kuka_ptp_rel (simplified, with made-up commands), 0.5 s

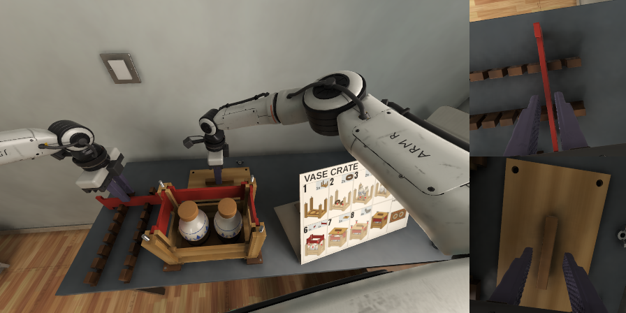R joints 94 2 -124 60 113 -63 -31, 546 -35 60, 0 0 -100, 99 -14 0, 45. L joints 99 46 -118 88 -83 69 -58, 506 289 94, 0 0 -100, 99 -13 0, 22. Torso joints 390. Base. Head -12 46. Camera 149 -17 580, 68 -15 -72, -21 -98 0

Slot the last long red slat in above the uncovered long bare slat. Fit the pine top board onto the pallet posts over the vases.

R: PTP_REL {A1 -1.77, A2 -0.21, A3 -0.24, A4 -0.80, A5 -1.00, A6 1.00, A7 -0.01}
L: PTP_REL {A1 -2.00, A2 -0.45, A3 -0.25, A4 -1.06, A5 -0.87, A6 -1.71, A7 -0.22}
